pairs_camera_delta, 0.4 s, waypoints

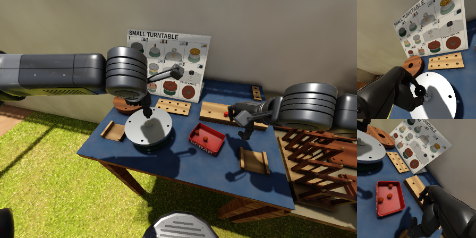R 193 31 447, 1 65 76, -20 -75 64, 29, tips 16 17 107, 16 77 107, 6 44 74, -10 40 66, -22 39 60. L -111 -29 450, 2 65 76, 36 70 -61, 15, tips 15 -25 125, 15 -65 125, 7 -45 63, -10 -42 56, -22 -42 51. Base. Head 6 40. Camera 465, -2 -65 -76

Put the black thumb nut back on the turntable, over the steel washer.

R: position x=+0 y=+0 z=+0 rotation rx=+0.0 ry=-0.1 rz=+0.0 grip=+1 thumb thumb_x=+0 thumb_y=-1 thumb_z=+0 index index_x=+0 index_y=+0 index_z=+0 middle middle_x=+0 middle_y=+0 middle_z=+0 ring ring_x=+0 ring_y=+0 ring_z=+0 little little_x=+0 little_y=+0 little_z=+0 | L: position x=-6 y=+2 z=-1 rotation rx=-0.1 ry=-1.5 rz=-0.9 grip=-15 thumb thumb_x=+2 thumb_y=-20 thumb_z=-5 index index_x=+3 index_y=+18 index_z=-6 middle middle_x=+0 middle_y=+0 middle_z=+0 ring ring_x=+0 ring_y=+0 ring_z=+0 little little_x=+1 little_y=+1 little_z=+1 | base forward=+0 left=+0 turn_left=+0.0
